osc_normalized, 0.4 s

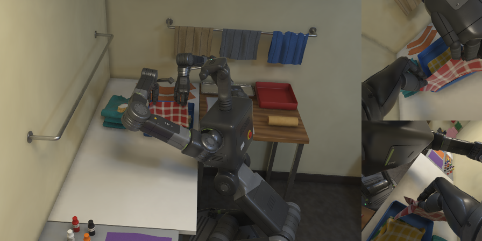R 298 -87 225, 0 0 -100, -39 92 0, 0, tips 10 38 124, 18 49 125, 4 52 126, -13 48 121, -28 49 109. L 440 -27 225, 0 0 -100, -38 92 1, 0, tips 16 -37 126, 23 -51 126, 5 -51 125, -13 -47 122, -27 -48 109. Base. Camera -393 1483 1246, 34 -76 -55, -90 -44 4

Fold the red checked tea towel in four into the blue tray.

[0.000, 0.000, 0.000, 0.000, 0.000, 0.000, 1.00, 0.000, 0.000, 0.000, 0.000, 0.000, 0.000, 0.000, 0.000, 0.000, 0.000, 0.000, 0.000, 0.000, 0.000, 0.000, 0.000, 0.000, 0.000, 0.000, 0.000, 0.000, 1.00, 0.000, 0.000, 0.000, 0.000, 0.000, 0.000, 0.000, 0.000, 0.000, 0.000, 0.000, 0.000, 0.000, 0.000, 0.000, 0.000, 0.000, 0.000]
